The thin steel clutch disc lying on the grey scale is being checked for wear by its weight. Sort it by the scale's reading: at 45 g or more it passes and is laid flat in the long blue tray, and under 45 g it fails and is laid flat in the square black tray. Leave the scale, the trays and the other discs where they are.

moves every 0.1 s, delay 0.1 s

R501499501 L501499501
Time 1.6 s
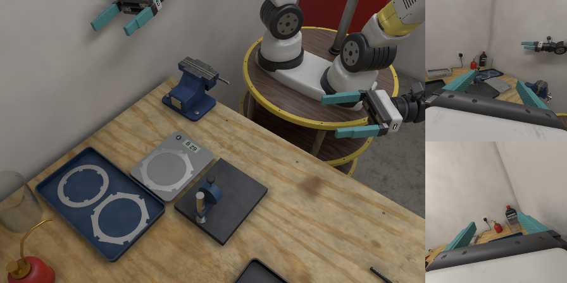C550 R433623444451507413416521550110e532563525 L572653397401507493493507600110e638567436

R501502500501500500500
R502506498502501499500
R503514493504502498500
R504522489507503497500
R505531485511503495500
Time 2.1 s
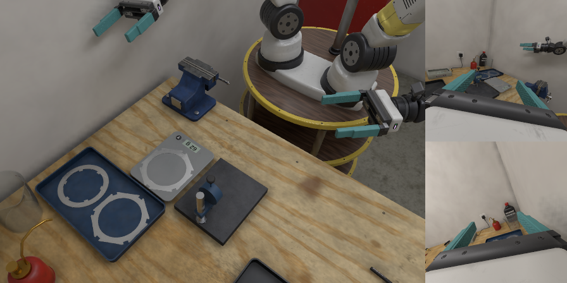C550 R434629441449514415418520553110e532563524 L572653397401507493493507600110e637567437

R507538481514503493490
R508542479515504493500
R509544478515503493486
R509545479516502492500
R509543480516502492487
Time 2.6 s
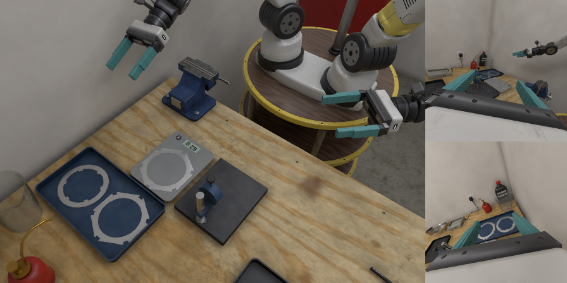C550 R438653429448544426423515563086e527565519 L572653397401507493493507600110e637567437

R509542480515502492500
R509542480515501492487
R509541481516500492500
R510540481516499491487
R509539482515499491500
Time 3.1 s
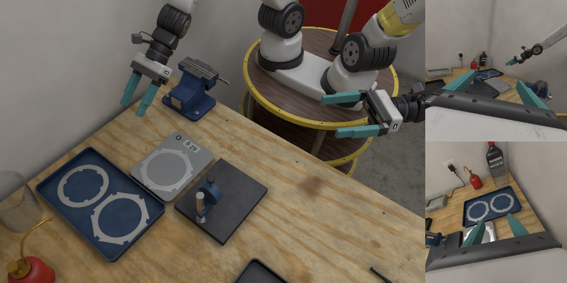C550 R443676417457571444426507566047e517570505 L572653397401507493493507600110e637567437

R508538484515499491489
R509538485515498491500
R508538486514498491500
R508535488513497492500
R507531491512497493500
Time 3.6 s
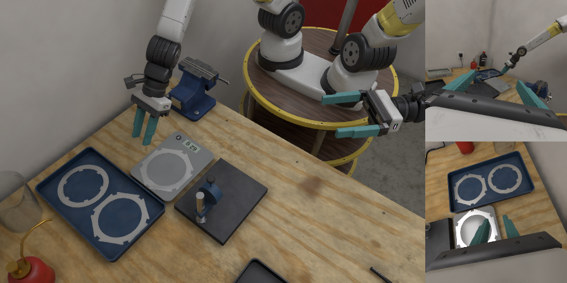C550 R447698408472590465424501565036e502582492 L572653397401507493493507600110e637567437

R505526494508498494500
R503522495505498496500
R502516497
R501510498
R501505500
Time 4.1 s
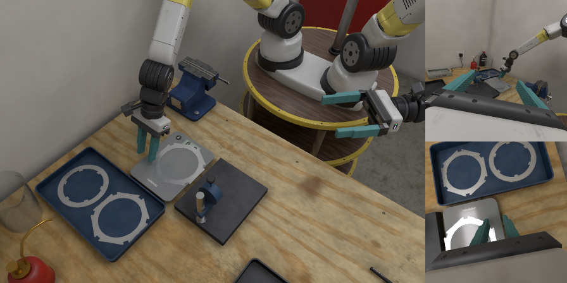C550 R449709405479594473422500562036e496590485 L572653397401507493493507600110e637567437

hold
hold
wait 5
R504498501
R508497501
R512497500
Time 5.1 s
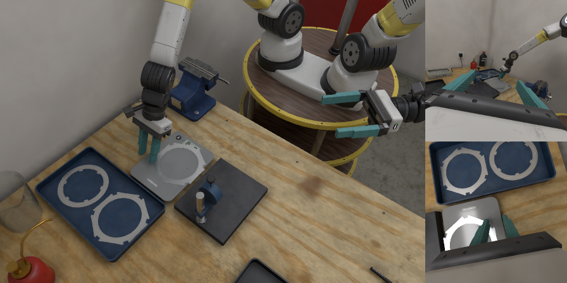C550 R450709405479594473422500562036e496590485 L572653397401507493493507600110e637567437

R513497499500501500500
R511498499
R507498500
R504499501
hold
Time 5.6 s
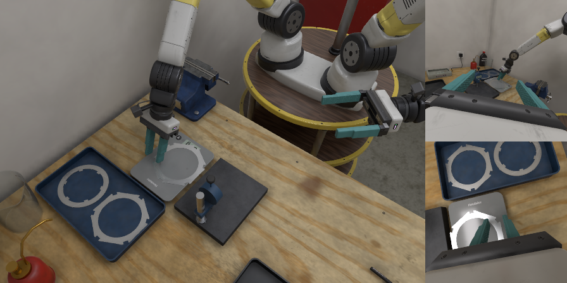C550 R455708405478594473422500563036e500587484 L572653397401507493493507600110e637567437

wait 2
R501500500
R501502500
R501504501
R501505501
R501505501
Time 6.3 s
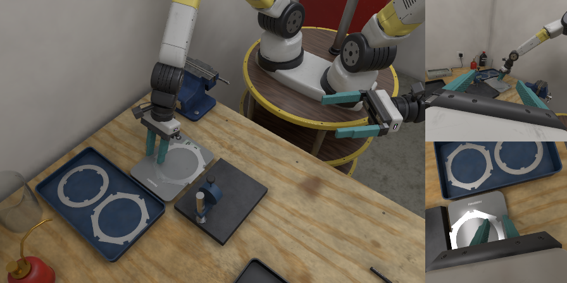C550 R456710405478594473422500563036e499588483 L572653397401507493493507600110e637567437

R501504501
R500504502
R500505501
R500499501
hold
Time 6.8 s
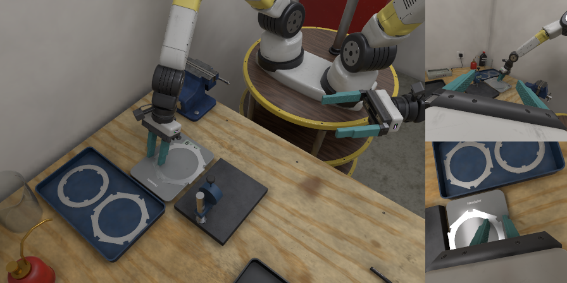C550 R456711405478594473422500563036e499588482 L572653397401507493493507600110e637567437

hold
hold
hold
hold
R499499502
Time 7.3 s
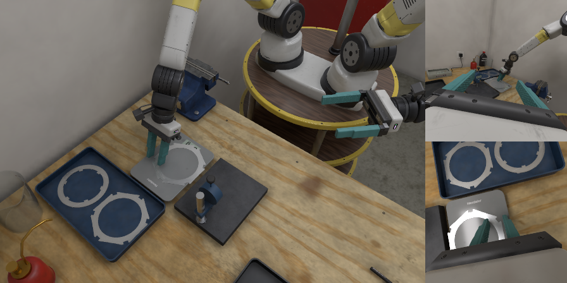C550 R456711405478594473422500563036e499588482 L572653397401507493493507600110e637567437

R495500503
R490500504
R486500505
R484500505
R481500506
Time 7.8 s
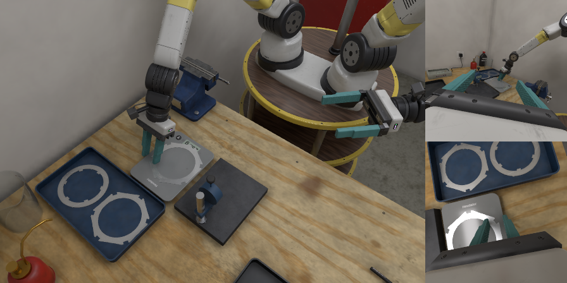C550 R450711406478594473422500563036e496590485 L572653397401507493493507600110e637567437

R480500506
R481500506
R483500506
R484500505
R488500504
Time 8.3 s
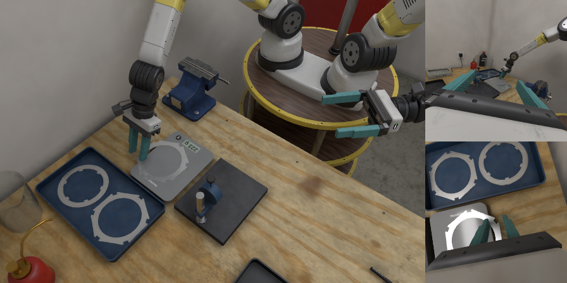C550 R440711409479594473422500563036e490594488 L572653397401507493493507600110e637567437

R493500503
hold
hold
hold
R509499511
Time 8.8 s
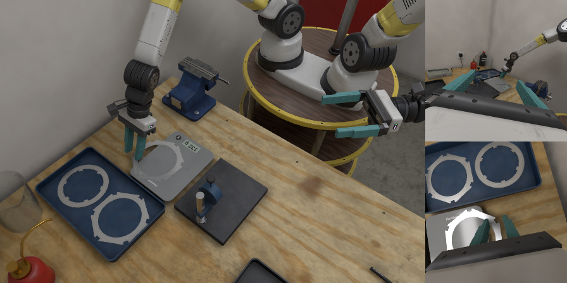C550 R438711409478594473422500563036e489595489 L572653397401507493493507600110e637567437

R516500520
R511501516503501503500
R503504507506501507500
R501505501507502508500
R500505501506502508500
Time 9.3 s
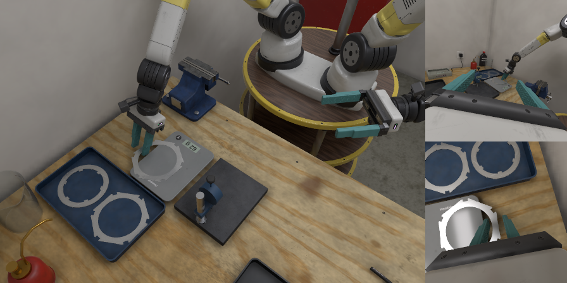C550 R442713415471593480424490564036e497590484 L572653397401507493493507600110e637567437

R500502501504501505500
hold
hold
R500500501500500500464
hold
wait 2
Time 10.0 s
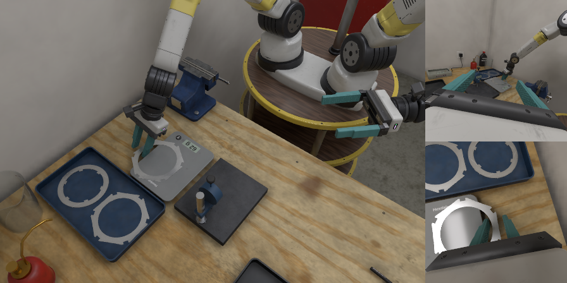C550 R442714415466593484425484564036e500589479 L572653397401507493493507600110e638567437

R501499500
hold
hold
hold
R500496501
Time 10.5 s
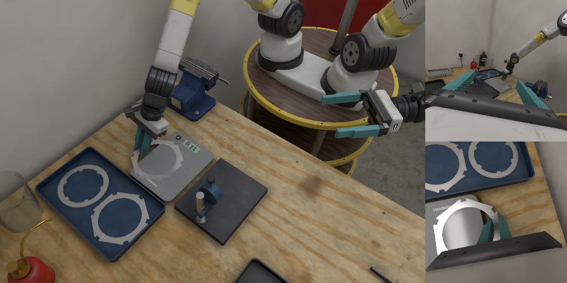C550 R442714415466593484425484564016e500589479 L572653397401507493493507600110e637567437

R500492500
R499486498
R497480494
R493477486
R489478477e496507493
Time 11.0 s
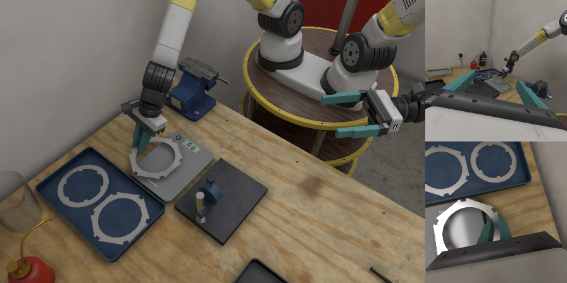C550 R441707413466593484425484564016e500588482 L572653397401507493493507600110e637567437

R484483468
R480488460
R478494457
R478498456
R480501458
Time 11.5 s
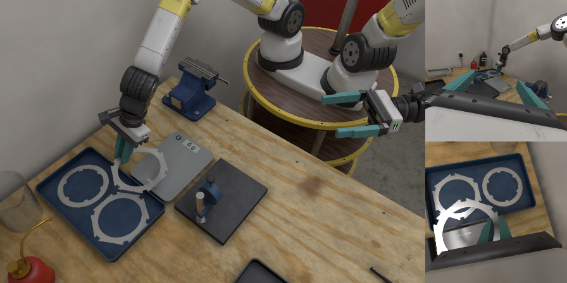C550 R430701392467593484425484564016e494602470 L572653397401507493493507600110e637567437

R481503460
R482505465
R485508472
R489510479
R493510486
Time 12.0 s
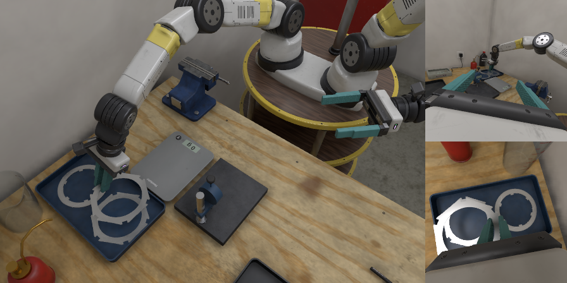C550 R421704373467593484425484564016e491625455 L572653397401507493493507600110e637567437

R496508493
R498505497
R499502499
R501500501
hold
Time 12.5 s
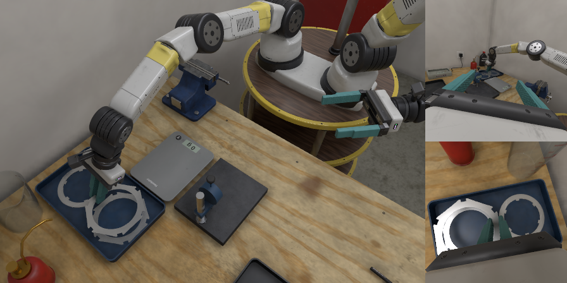C550 R419708369466593484425484564016e491630452 L572653397401507493493507600110e637567437

hold
hold
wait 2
R501500502
hold
hold
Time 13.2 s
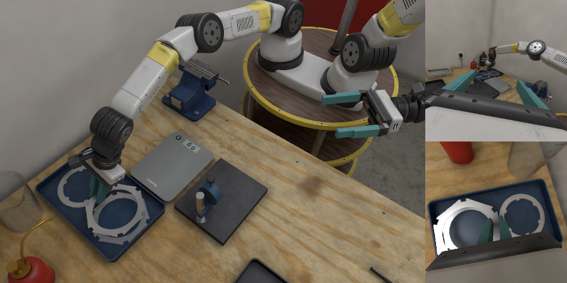C550 R419708369466593484425484564016e491630453 L572653397401507493493507600110e638567437

hold
R501501501500500501500
R501504500501500501500
R502507500502500503500
R502509500503500504500
R502507500503500504500
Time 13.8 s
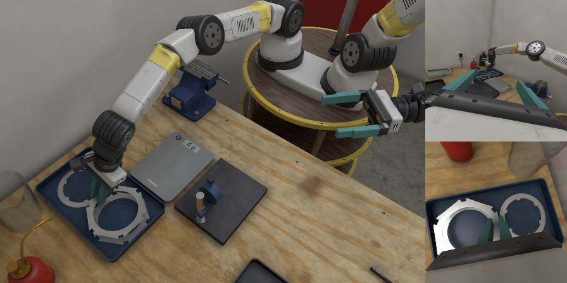C550 R420711369463592486426480564016e493632451 L572653397401507493493507600110e638567437

R501505500503500504500
R501503500
R501502501501500501500
R501501502
hold
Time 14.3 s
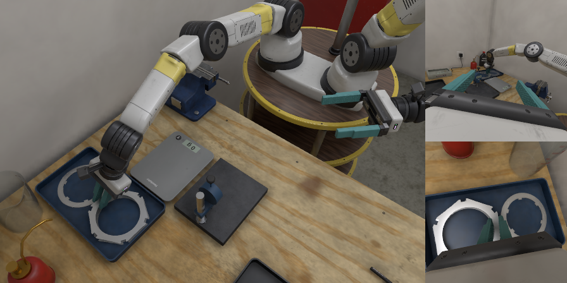C550 R420714368459591490427474563016e494634448 L572653397401507493493507600110e637567437

hold
R501499501500500500510
R501499501500500500507
hold
hold
hold
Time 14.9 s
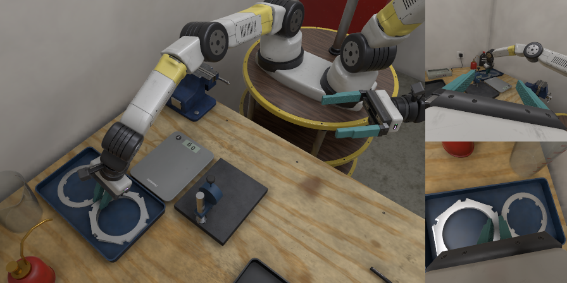C550 R420714368459591490427474563026e494634448 L572653397401507493493507600110e638567437

hold
hold
R501494502
R503488503500500500515
R506477505
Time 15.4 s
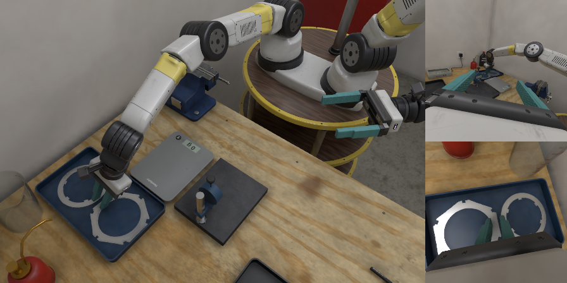C550 R420711369459591490427474563023e495632449 L572653397401507493493507600110e638567437

R509468509500500500540
R514460516500500500540
R519458523500500500540
R520461526500500500540
R519467525500500499540
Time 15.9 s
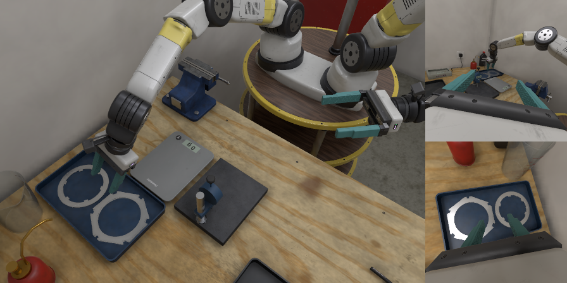C550 R428691377458590490427473563063e498608460 L572653397400507493494507600110e638567437

R516474522500501499540
R513480517500501500540
R509486512501500500540
R505491507
R502496504
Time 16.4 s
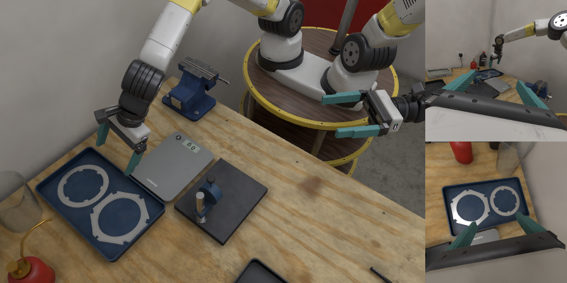C550 R434682385458590490427473563103e502596468 L572653397400507493494507600110e637567437

hold
hold
hold
hold
hold
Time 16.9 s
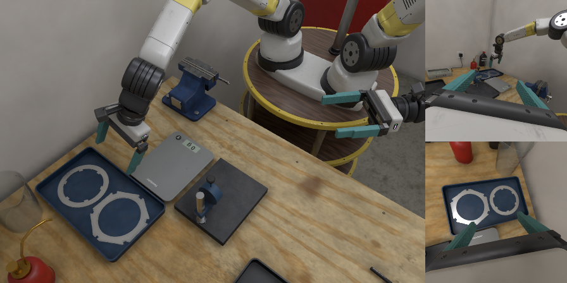C550 R435681386459591491427473563110e502596468 L572653397401507493493507600110e637567437

hold
hold
hold
hold
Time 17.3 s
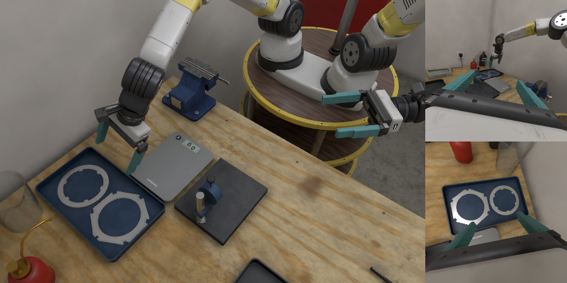C550 R435681386459591491427473563110e502596468 L572653397401507493493507600110e637567437

hold
hold
hold
hold
hold
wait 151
done
